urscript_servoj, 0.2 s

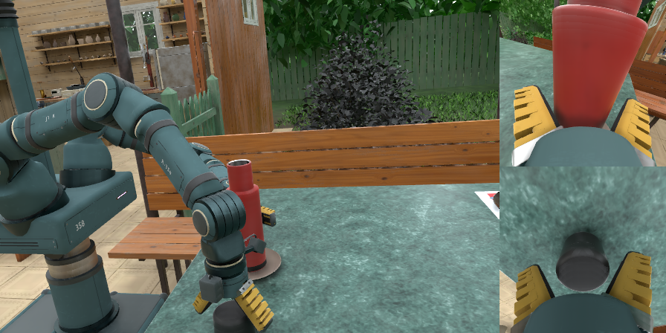R joints -4 69 -50 66 34 53 71, 650 -380 49, 0 0 -100, 95 -32 0, 87. L joints 40 106 69 90 -26 10 87, 624 -127 107, 36 -93 -4, -93 -36 0, 87. Torso joints 99. Camera 848 -947 496, -23 93 -28, 97 21 -10
servoj([-0.0665, 1.2039, -0.8768, 1.1523, 0.5943, 0.9242, 1.2467]) # right
rq_move(0) # right
servoj([0.6911, 1.8482, 1.2095, 1.5690, -0.4505, 0.1779, 1.5262]) # left
rq_move(0) # left
set_torso([0.099])

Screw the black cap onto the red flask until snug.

servoj([-0.0669, 1.2030, -0.8765, 1.1545, 0.5949, 0.9216, 1.2458]) # right
servoj([0.6661, 1.8564, 1.2145, 1.5465, -0.4474, 0.1718, 1.5231]) # left
